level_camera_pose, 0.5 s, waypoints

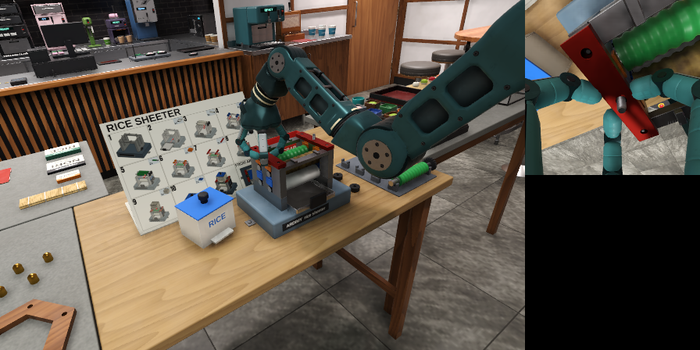R -22 346 696, -1 100 -1, 89 0 -46, 27, tips 0 -19 135, 23 13 137, -17 10 135. Base. Camera 1311, -3 48 87, 100 7 0
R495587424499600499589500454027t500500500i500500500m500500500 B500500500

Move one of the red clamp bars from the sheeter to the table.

R495581424500600500589500454012t500504497i485491492m509494494
